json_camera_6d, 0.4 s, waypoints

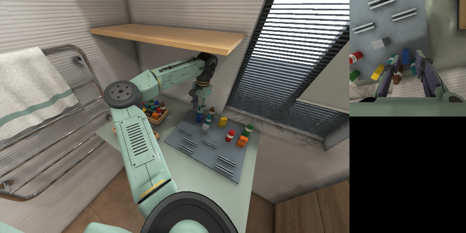R 132 -49 657, 0 73 69, -67 -51 54, 37. Base. Camera 547, 0 -72 -69
{"arm": {"position": [0.132, -0.049, 0.657], "rotation": [-0.742, 0.459, -0.489, -0.671, -0.510, 0.538], "gripper": 0.037}, "base": [0.000, 0.000, 0.000]}

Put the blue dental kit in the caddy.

{"arm": {"position": [0.153, -0.053, 0.665], "rotation": [-0.753, 0.455, -0.475, -0.658, -0.523, 0.542], "gripper": 0.037}, "base": [0.000, 0.000, 0.000]}
